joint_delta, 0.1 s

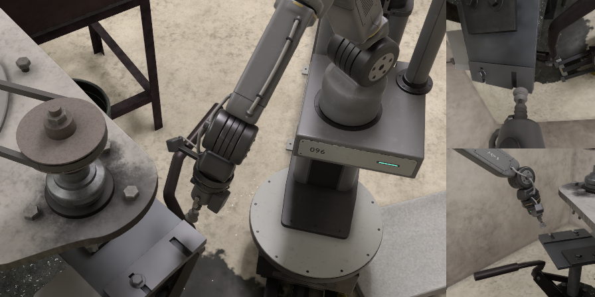R joints 42 21 17 106 -25 34 -81, 516 -259 949, 28 -28 -92, -91 24 -34, 40. Torso joints 423. Camera 1042 -88 1837, -61 -13 -78, -23 97 1

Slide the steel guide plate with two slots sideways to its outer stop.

R504508505491507510492500
